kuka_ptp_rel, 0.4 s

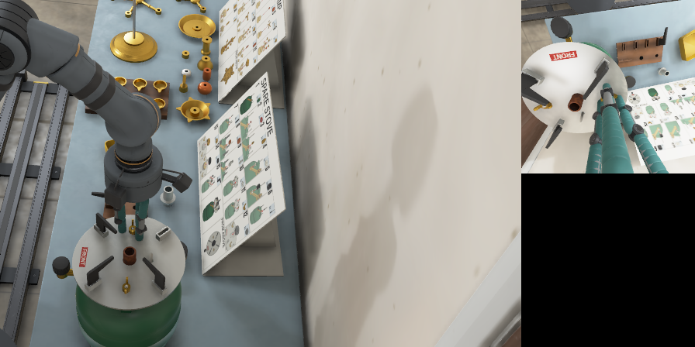R joints -5 6 14 123 -13 50 131, 507 7 276, 1 0 -100, -57 82 0, 27. Torso joints 830. Camera 568 -783 1391, 13 64 -76, 99 -3 15

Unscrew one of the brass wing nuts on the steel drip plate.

PTP_REL {A1 -0.02, A2 0.00, A3 0.19, A4 -0.17, A5 0.00, A6 0.00, A7 0.06}
GRIP(7.8)
